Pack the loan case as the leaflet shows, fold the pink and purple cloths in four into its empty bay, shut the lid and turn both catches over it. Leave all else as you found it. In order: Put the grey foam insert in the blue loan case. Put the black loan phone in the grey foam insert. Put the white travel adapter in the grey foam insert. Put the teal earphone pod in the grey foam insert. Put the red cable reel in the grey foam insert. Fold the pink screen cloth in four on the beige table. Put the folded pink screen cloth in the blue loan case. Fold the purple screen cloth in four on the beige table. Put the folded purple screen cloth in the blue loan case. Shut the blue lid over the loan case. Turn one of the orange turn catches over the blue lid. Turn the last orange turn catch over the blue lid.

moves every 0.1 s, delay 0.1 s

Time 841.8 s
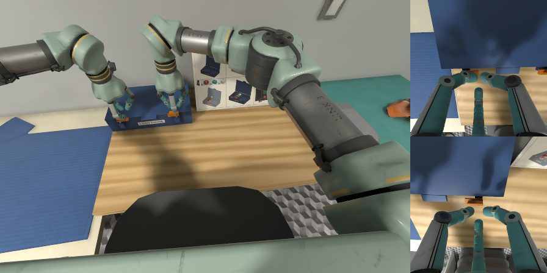C553 R470604361500600500594500466020t500482647i515509647m484509647e532542326 L424604357498599512580494560023t500515645i512493645m474485645e382537294 E496553

Lt500499500i499500500m508505500
L499498498t500487494i484509491m514508492
Lt500501500i501500500m503502500
L501498498500500501500t500503501i503498501m501500501
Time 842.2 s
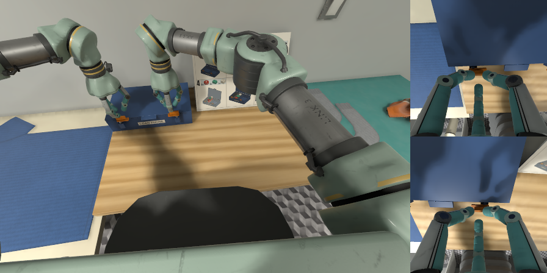C553 R467605363500600500594500466020t500482647i515509647m484509647e527543324 L420604357501600500581499559016t500515646i512493645m484491646e384537296 E496553

hold
L501499499
R501502498 L502502499i502499501
R502508498 L502509498
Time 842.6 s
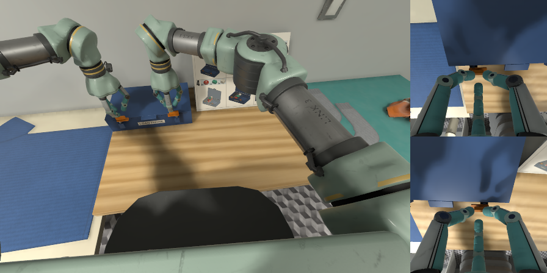C553 R467605363500600500594500466020t500482647i515509647m484509647e526543324 L420604356500600500581500559019t500518646i515491646m485491647e384536296 E496553

R502514498 L502515498
R502518498500501500500 L502518498
R502515499500505500500 L501515499500495500500
R502510499500512500500 L501509499500488500500
